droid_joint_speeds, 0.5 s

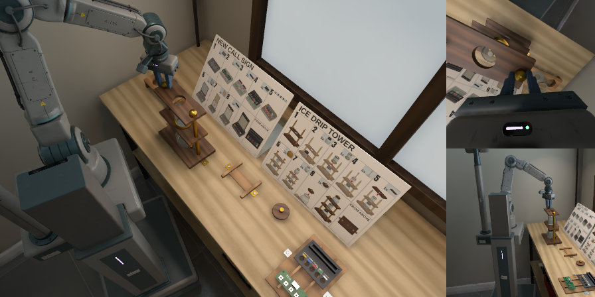R joints 3 20 -73 121 24 55 136, 217 -353 278, 0 -1 -100, 71 70 0, 25. Torso joints 569. Base. Camera -584 -202 1095, 49 -23 -84, -43 -90 -1

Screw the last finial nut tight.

[-0.04, 0.07, -0.08, 0.00, 0.09, 0.03, 0.19, 1.00, 0.002, 0.000, 0.000, 0.000]
